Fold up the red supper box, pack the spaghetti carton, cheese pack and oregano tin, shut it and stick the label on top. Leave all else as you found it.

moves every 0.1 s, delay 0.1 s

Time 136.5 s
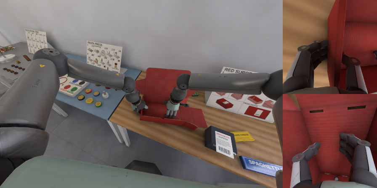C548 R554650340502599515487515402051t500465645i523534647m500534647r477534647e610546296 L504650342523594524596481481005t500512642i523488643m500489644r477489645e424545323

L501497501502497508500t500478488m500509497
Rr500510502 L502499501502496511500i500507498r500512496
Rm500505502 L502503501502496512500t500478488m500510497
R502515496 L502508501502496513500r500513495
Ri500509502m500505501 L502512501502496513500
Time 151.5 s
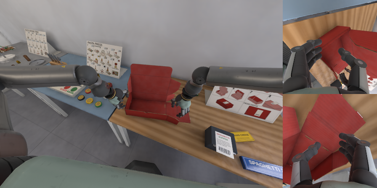C548 R564640336495600507555509417051t500465645i523533646m500533647r477533647e619538286 L475624343527587541556451567045t500533645i523470647m500470646r477470647e384544299

hold
L501499499
L501498498
hold
L500499498
hold
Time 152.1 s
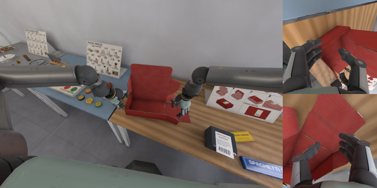C548 R564640336495600507554509417051t500465645i523533646m500533647r477533647e619538287 L475624342527587541556451567045t500533645i523470647m500470646r477470647e385544299

hold
Rt500486500i500490501m500489500r500489500
Rt500483500i500487498m500487499r500488499
Rt500488501i500487498m500484496r500487498
Rt500486499i500487497m500485495r500487497
Rt500483498i500489498m500485495r500488498
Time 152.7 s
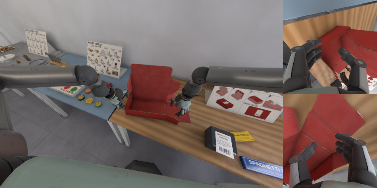C548 R564640336495600507554509417051t500452646i523521645m500521646r477522646e619538287 L475624342527587541556451567045t500533645i523470647m500470646r477470647e385544299

Rt500483498i500489498m500486494r500489498
Rt500487498i500489498m500486493r500489498
Rt500489498i500489497m500487492r500489497
Rt500490498i500491497m500487491r500491497
Rt500492498m500488491
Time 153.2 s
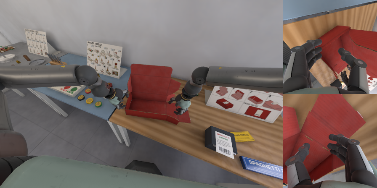C548 R564640336495600507554509417049t500433644i523505642m500499636r477505642e619538287 L475624342527587541556451567045t500533645i523470647m500470646r477470647e385544299

Rt500492498m500489490
Rt500493499m500489490
Rt500493498m500490489
Rt500493498m500493491
R501499499t500492497m500496492
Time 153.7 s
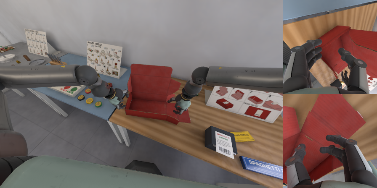C548 R564640336495600507554509417043t500421641i523499640m500482621r477500640e619538287 L475624342527587541556451567045t500533645i523470647m500470646r477470647e385544299

Rt500493497m500498494
Rt500492496m500499494
Rt500492495m500499494
Rt500492495m500500494
Rt500493495m500500495
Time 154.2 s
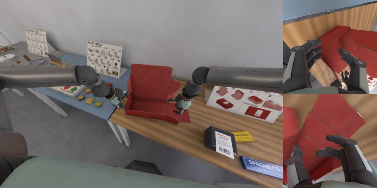C548 R564640336495600507554509417050t500410636i523499640m500477610r477500640e619538286 L475624342527587541556451567045t500533645i523470647m500470646r477470647e384544299

R503499500500498499500t500494496m500500495 L502500500499499500500t500502500i500497500m500497500r500497500
R507499500499496499500t500496497m500500495 L506500501498497501500
R513498501498492498500m500500495 L512501504496493502500
R522497502497487497500t500501500m500501495 L519503508493489502500
R527496504496484496500t500501500m500501496 L525504510491486503500
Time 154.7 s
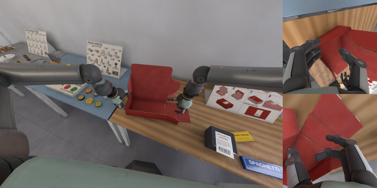C548 R567639336497600505560506420058t500402631i523499640m500478601r477500640e620537286 L477624343524589539552454572049t500534645i523468647m500468646r477468647e390542304

R530496505496483496500e496491501 L527505510491485503500
R528495509496483496500t500499499 L527505511491484503500
R525494515497482496500t500499500 L525505510490484503500e552489521
R522493522498482496500 L524506510491485503500e549487516
R521492528498482497500 L522509510492487503500e544496513
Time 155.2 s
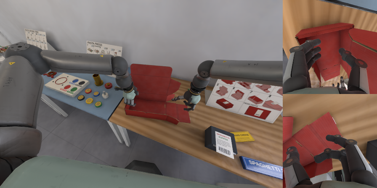C548 R582637341503600498582497444059t500402631i523499640m500478597r477500640e617532287 L491628349510596527531472591049t500534645i523467647m500467646r477467647e415538318

R519492531499481497500 L517516508493490502500
R518492532500481497500 L511525505496493501500
R515493533500482497500e476508518 L505533502498496500500
R509494536499483497500e469512521 L501538500
R501499537499485499500 L499536499
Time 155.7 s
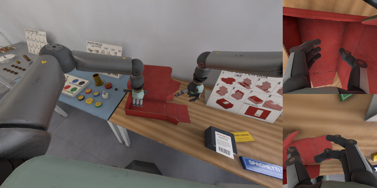C548 R592634359509600498597491476059t500402631i523499640m500478597r477500640e607532294 L499640353503599517515483597049t500534645i523467647m500467646r477467647e431543323

R493506537500487500500 L499529499501500500500
R490516526501491501500 L500521499
R492526510501496503500 L500516499
R497528501501499503500 L499518499i500498501
R499521500501500502500 Li500496502m500497502r500496502e501514500
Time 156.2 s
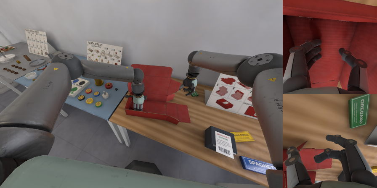C548 R591640375507600499600493496059t500402631i523499640m500478597r477500640e591542305 L500651354503599516515483597047t500534645i523470645m500469645r477470645e434550325

R499510501 Li500494503m500495503r500494503
Li500493503
Lm500494504r500493504
Li500492504m500494504r500492504
Lm500493504r500492504
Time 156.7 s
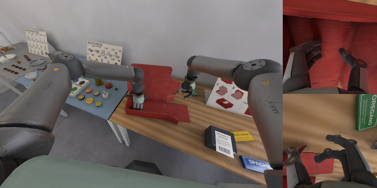C548 R590645375505600500600495496059t500402631i523499640m500478597r477500640e591545305 L499651354503599515515485598047t500534645i523470645m500470645r477470645e433551325

Li500491503r500491503
Lm500493503r500491503
R500501502 Li500491503m500492503r500491503
Li500490503r500490503
Lm500492503
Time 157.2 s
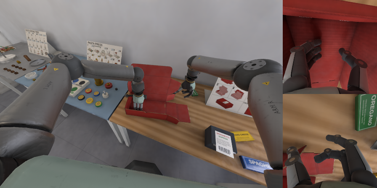C548 R590645375505600500600495496059t500402631i523499640m500478597r477500640e591545305 L499650354503599515515485598048t500534645i523469646m500469646r477469646e433550325

Li500490502m500492503r500490503
Li500490502r500490502
Lm500492503
R500501499500499500500 Li500489502r500489502
R500504496 Lm500491503
R501506489500501500500 Lr500489502
R502507481500504500500
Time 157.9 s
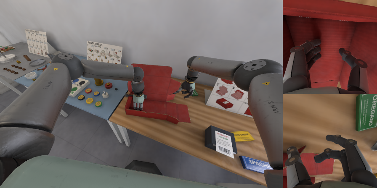C548 R590646374505600500600495497059t500402631i523499640m500478597r477500640e592545305 L499650355503599515515485598049t500534645i523468647m500467647r477468647e433550325

R502505470500510501500e533499485 Li500489502r500489502
R501501462500514501500e539499480
R496499459500516500500t500499499e536498479 Li500489501m500491502r500489502
R490499458500517500500
R483500460499517500500t500498498 Li500488501r500488502
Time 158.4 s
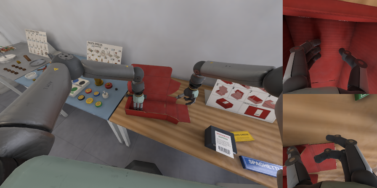C548 R590648357505600499597495477059t500402631i523499640m500478597r477500640e610543296 L499651355502599515515485598050t500534645i523468647m500467647r477468647e433550325

R477500462499517500500e511497491 L499519497
R471501468499516499500t500500501
R466502474498516498500t500503502
R463503482498515498500t500506505
R461503489498515499500
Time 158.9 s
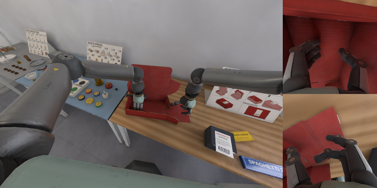C548 R577648338507600497584493447059t500401630i523499640m500478597r477500640e616543292 L499651355503599515515485598051t500534645i523467646m500466646r477467647e433551325

R462503497498515499500e474502518 Lm500493503
R465502505498514499500t500500501e469499519
R469501511499512500500t500497497e469499517
R475501514500510500500t500494495e474496513 Li500490502
R483501515500509500500t500492493e478497510
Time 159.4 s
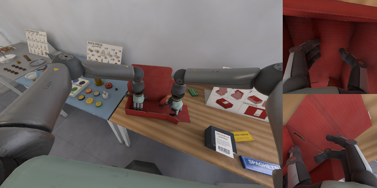C548 R558650337507599492567490426054t500407635i523499640m500478597r477500640e602544300 L500651355503599515515485598051t500534645i523467646m500466646r477467647e434551325

R489501513500506500500t500493494
R496500506
R503500498500499500500t500499500
R514499489500493500500t500504504 Lm500494503
R525499482500488501500t500509508
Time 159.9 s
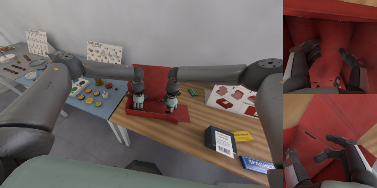C548 R553650341507599492561489421061t500400629i523499640m500478597r477500640e596543303 L500650355503599515515485598050t500534645i523467647m500466647r477467647e434550325

R532498481501487501500t500510508
R535497482501487501500t500504503
R532495480501491501500t500497497 Lm500494502
R527494478500496501500t500494495e532499477
R520493481500500501500t500494495
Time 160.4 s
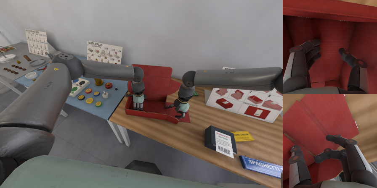C548 R569648331507600495576492436053t500407635i523499640m500478597r477500640e613540293 L499650355503599515515485598050t500534645i523467647m500467647r477467647e434550325

R513495485500502501500
R506497492t500497498 Li500489501
hold
Lr500489501
R500500501500500500500t500501501
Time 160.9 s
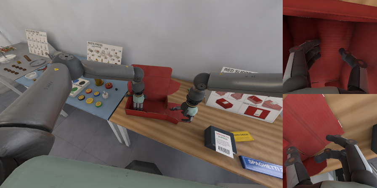C548 R575646324505600496576493435059t500401631i523499640m500478597r477500640e621540286 L499651355503599515515485598050t500534645i523467646m500466646r477467647e433551326

Rt500501501
R500500499 Lr500489502
R503496495500498500500t500501500 Lm500495503
R508490490499496499500
R515481480499492498500 Li500490502
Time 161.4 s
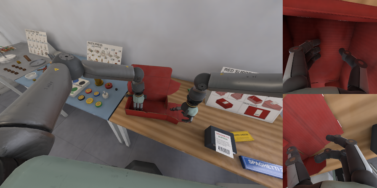C548 R576645323505600496576493436059t500402631i523499640m500478597r477500640e622539285 L499651355503599515515485598050t500534645i523467646m500466646r477467646e434551325

R518475471499490498500t500499499
R515475465499492499500
R506482462t500499500e514485476
R494493462499503500500t500499500e507490486
R486506466499508500500
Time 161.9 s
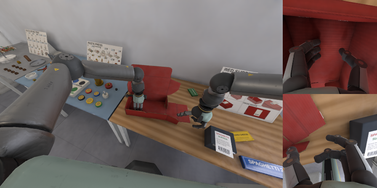C548 R583634307508600496584491446059t500402631i523499640m500478597r477500640e631532273 L499651355502599515515485598050t500534645i523467646m500467646r477467646e433551326

R487522481500507502500t500501501 Lr500488503
R492533495501503503500
R497530505501501502500 Li500489503
R500520511501499501500
R505511521501495501500 Lm500495503
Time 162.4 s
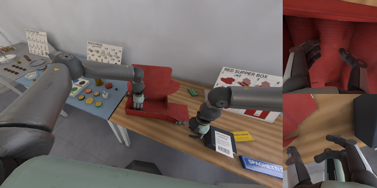C548 R578645299505600496579494439059t500402631i523499640m500478597r477500640e632539273 L499651355503599515515485598050t500534645i523467646m500467646r477467646e433551326

R509506530500491500500e495499507 Li500489502
R509502537500489500500t500499499e491496511
R506500540500487500500t500497497e487496515
R500501538500487500500t500496496
R494502537500488499500t500495496
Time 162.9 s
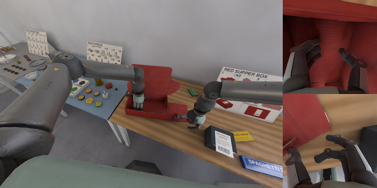C548 R582648315505600497588494454059t500402631i523499640m500478597r477500640e628539279 L499651355502599515515485598050t500534645i523467647m500467647r477467647e434550326

R487502533500489498500t500497498
R482502529500489498500t500502502 Lr500487502
R478503523500489498500t500507506
R475503518500490498500t500510507
R473502511500491498500t500508506
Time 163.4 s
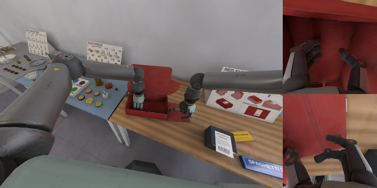C548 R575649332508600498596492475059t500402631i523499640m500478597r477500640e615539291 L499651355502599515515485598050t500534645i523467647m500467647r477467647e434550325

R474502503500492498500t500502502 Li500488501
R475501496500494499500t500496498
R478500491500496500500t500493494
R481500488500497500500t500490491 Lm500495502
R487501488500498500500t500488488e494497503
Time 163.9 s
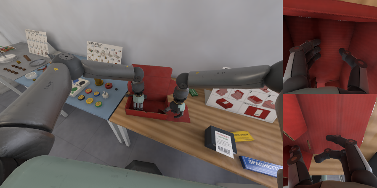C548 R561650332510599499599489488054t500407635i523499640m500478597r477500640e605539298 L499651355503599515515485598050t500534645i523467647m500467647r477467647e434550325

R494500494t500489490 Lr500487501
R500500500t500496497
R511501508500502500500t500507506
R521500514500504501500t500515512
R528500514500505501500t500515512
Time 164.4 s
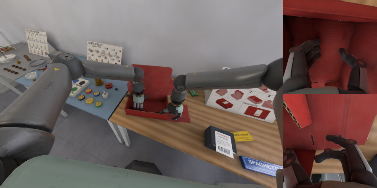C548 R559650331511599499599489488064t500397626i523499640m500478597r477500640e604539299 L500651355503599515515485598050t500534645i523467646m500466646r477467646e434551325

R532500511500505502500t500509507 Lm500496503
R534500509499503505500t500498499
R534500508499498508500t500493495
R534500509499493512500 Lr500488502
R533500509499490514500
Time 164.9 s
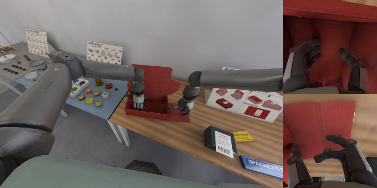C548 R576650337503600498599497484055t500406634i523499640m500478597r477500640e616539291 L499651355502599515515485598050t500534645i523467646m500466646r477467646e434551325

R530500506499490514500
R528500501499490513500 Lm500497503
R523499491498491510500t500499499
R518498483497492508500 Li500489502
R512499482498493506500t500499499
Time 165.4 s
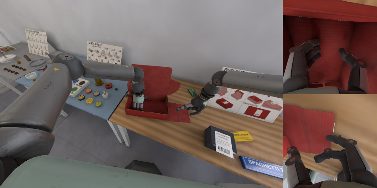C548 R592649337479598493598521502058t500402631i523499640m500478597r477500640e627542280 L499651355502599515515485598050t500534645i523467646m500466646r477467646e433551325

R507502484498495504500
R502506491
R500508497
R499506500
hold
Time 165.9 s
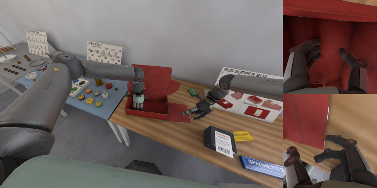C548 R596651331474596489596527508059t500402630i523499640m500478597r477500640e631543276 L499651355502599515515485598050t500534645i523467646m500467646r477467646e433551326

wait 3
Lr500487503
L499517497
L499516497
L499516496r500487502
R500500500 L499515496
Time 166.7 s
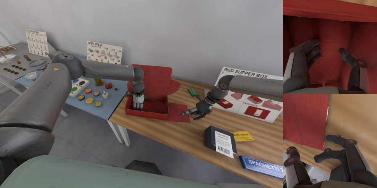C548 R596652331474596489596527508059t500401630i523499640m500478597r477500640e631543276 L499651355503599515515485598050t500534645i523466647m500467647r477467647e433550325

Lm500497502
hold
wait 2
R499501500 Li500490501
R499502500
R499503500 Lr500487501
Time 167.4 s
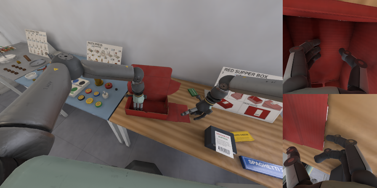C548 R596652330474596489596527508059t500401630i523499640m500478597r477500640e631543276 L499650355503599516515484598050t500534645i523466647m500467647r477467647e433550325

R500504500 Lm500497501
R500505500
R499505500
R499500500 Li500491501
Ri500502502
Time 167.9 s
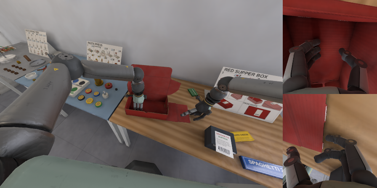C548 R596654330474596489596527508059t500401630i523498639m500478597r477500640e631544276 L499651355502599516515484598050t500534645i523466647m500467647r477467647e433550325

Ri500502502 Lm500498502
Ri500501501
hold
Ri500502501
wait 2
R499500500 Li500492502
R497500501i500503502
R495501501 Lr500486502
R493501501i500502501
R492501501
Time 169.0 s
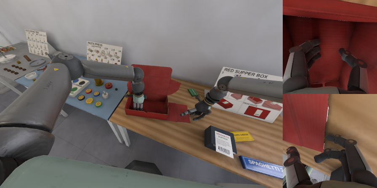C548 R595654331474596489596527508059t500401630i523500641m500478597r477500640e631544276 L499651355502599516515484598050t500534645i523467647m500467647r477467646e433550325

R493500501500499501500i500501501
R495499500501499501500
R495498500505500501500i500499500
R496497499508500502500i500496499
R497495499512500503500i500493496
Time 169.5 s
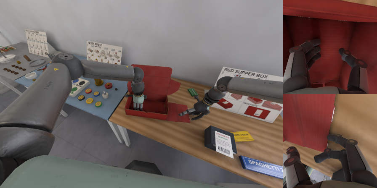C548 R592653331473596492596528509059t500401630i523503642m500478597r477500640e632544275 L499651354502599516515484598050t500534645i523467647m500467647r477467646e433550325

R497494499516500504500i500489494
R496493498518501504500i500486492
R494492498518503504500i500486492
R492492498518505504500i500487492
R491493498516507503500i500488492
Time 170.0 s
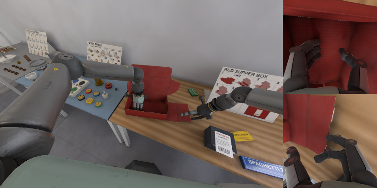C548 R592650330468592520594530514059t500401630i523499640m500478597r477500640e643547256 L499651355502599516515484598050t500534645i523467647m500467647r477467646e433550325

R492495498513507502500i500490494e509514471
R493496498509506502500i500493497
R494498499505503501500i500497500 Li500493502
R495499499i500500503
Ri500503504 Lr500485502
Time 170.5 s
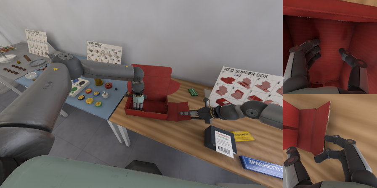C548 R590647331469585543595531509059t500401630i523496638m500478597r477500640e647552242 L499650355502599516515484598050t500534645i523467647m500467647r477467646e433550325

R496500500i500504504
Ri500503501 Li500493501
Ri500500498 Lm500497501
R497500501500500500500i500498497
Ri500495496
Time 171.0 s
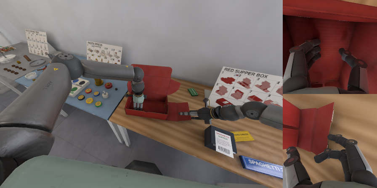C548 R590647330468585543595531509059t500401630i523504643m500478597r477500640e647552242 L499650355502599516515484598050t500534645i523467647m500467647r477467646e433550325

R498500501i500491494
R497500501500501500500i500487493
R496500500501504500500
R494500499501509500500
R491500498501514500500i500491498
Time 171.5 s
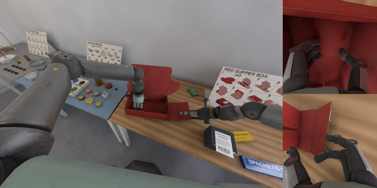C548 R590647331470584545595531506059t500401630i523498639m500478597r477500640e647552241 L499650355503599516515484598050t500534645i523467646m500467646r477467646e433550325

R490500498501517500500i500493500
R490499499501517500500i500495501
R490499500500517500500i500496499
R490499501498518501500i500496497
R493498503495516503500i500498497
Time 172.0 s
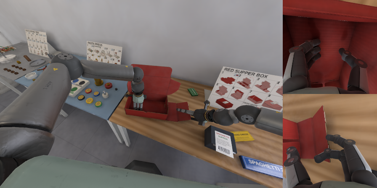C548 R587646330486583553592531476059t500401630i523499643m500478597r477500640e647553244 L499650355503599516515484598050t500534645i523467646m500467646r477467646e432550326

R495496505492514505500i500499497 Lr500484502
R496494507490510508500i500499497r500499500
R498493508489507510500i500498496r500497499 Li500494502
R497491507490502511500i500496498r500494498 Lm500498502
R496489506491497513500r500492496
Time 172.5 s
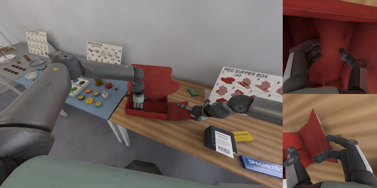C548 R586644332487589543580535451059t500401630i523500639m500478597r477502642e644550252 L499650355503599516515484598050t500534645i523467646m500467646r477467646e433550325

R495488505493494513500i500496501r500492496
R494488504495493512500i500500502r500494496 L499515497502500500500
R491485504499492510500i500502502
R488482504503492509500m500500503r500495495e503497493
R484479504506494509500m500501505e504496490
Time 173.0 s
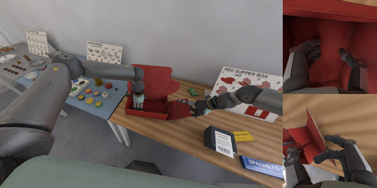C548 R583638334464588531576547455059t500401630i523497640m500478595r477499641e645549251 L499650355502599515515485598050t500534645i523467647m500467647r477467647e433550325

R481477504508495509500m500502506r500495495
R477478503508496510500i500501500m500502504
R474478503507497511500m500501499r500499500
R472481504506499510500m500500497r500502503
R471484505505499510500m500499497r500502504
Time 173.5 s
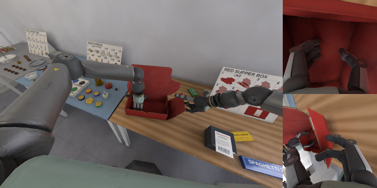C548 R572626336446575538569565469060t500401630i523499640m500479600r477497638e647549245 L499651355502599515515485598050t500534645i523467647m500467647r477467647e433551325

R470488505505499509500r500503503
R472491505505499507500r500503503
R474495505503499506500
R475497504502499504500r500499499
R476499504r500497497
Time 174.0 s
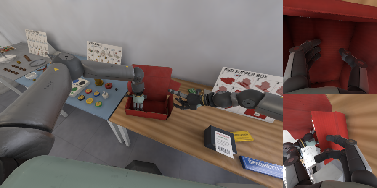C548 R556619339435563543559577476059t500401630i523499640m500478598r477502643e646551248 L499651355502599515515485598050t500534645i523467647m500467647r477467647e433551325

R477501504500499499500r500496496 Li500495501
R478504504500498498500r500496496e491495522 Lm500497501
R478507504500498496500r500496496e491496524
R480509504500497495500r500498498e489498524
R482511504499496494500r500500501
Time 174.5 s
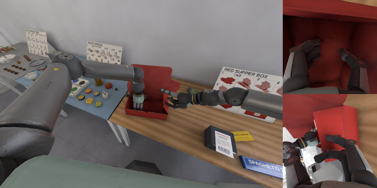C548 R544621340435564541561576479059t500401630i523499640m500478598r477497638e642551259 L499651355502599515515485598050t500534645i523467647m500467646r477467646e433550325

R485512503498495492500r500503504 Lr500483502
R487511503499495492500
R490509502499496494500r500505505
R494507502499497495500r500507505
R497504501r500508505
